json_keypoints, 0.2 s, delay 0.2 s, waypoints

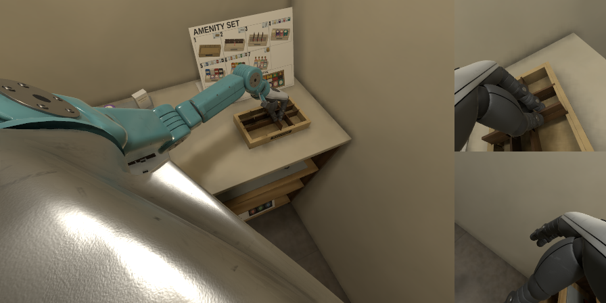R 138 -320 732, 0 0 -100, 88 -48 0, 96, tips 15 -12 123, 21 106 124, 4 106 125. L 579 220 918, -3 -24 -97, -95 30 -4, 0, tips 15 -39 124, 25 -51 126, 6 -55 125. Base. Head 40 58. Camera 86 44 1470, 40 34 -85, 65 -76 0
{"right": {"points": [138.9, -319.7, 851.9, 87.5, -292.2, 732.0, 189.3, -347.7, 731.7], "thumb": [15.0, -12.0, 123.1], "index": [21.2, 105.6, 124.2], "middle": [4.1, 106.3, 125.3]}, "left": {"points": [583.2, 248.3, 1034.2, 569.9, 222.5, 917.3, 589.0, 216.6, 918.2], "thumb": [14.5, -39.3, 124.0], "index": [25.1, -51.3, 125.9], "middle": [6.4, -54.5, 125.1]}, "base": [0.0, 0.0, 0.000], "head": [0.702, 1.016]}

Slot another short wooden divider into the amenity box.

{"right": {"points": [138.9, -319.3, 851.9, 87.4, -292.6, 731.9, 189.7, -347.3, 731.8]}, "left": {"points": [581.8, 249.1, 1033.2, 567.8, 223.7, 916.3, 586.7, 217.2, 917.2], "thumb": [17.1, -56.4, 117.4], "index": [23.9, -47.6, 124.4], "middle": [5.2, -47.4, 121.8]}, "base": [0.0, -0.1, 0.000], "head": [0.699, 1.015]}
